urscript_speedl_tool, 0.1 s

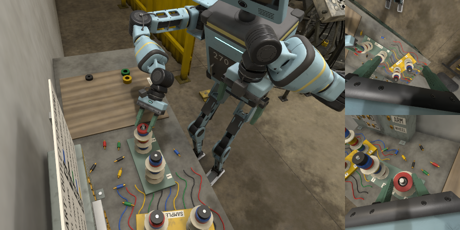R -50 775 633, -31 76 -57, -87 1 49, 48. L 231 496 494, 0 100 0, 69 0 -72, 110. Base. Camera 1755, 6 74 67, 100 -9 0

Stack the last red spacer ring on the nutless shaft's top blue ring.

speedl(in_tool([0.000, 0.000, 0.000, 0.02, -0.01, 0.03]), a=5) # right
rq_move(118) # right
speedl(in_tool([0.000, 0.000, 0.000, 0.00, 0.00, 0.00]), a=5) # left
rq_move(0) # left
set_base([0.000, 0.000, 0.00])
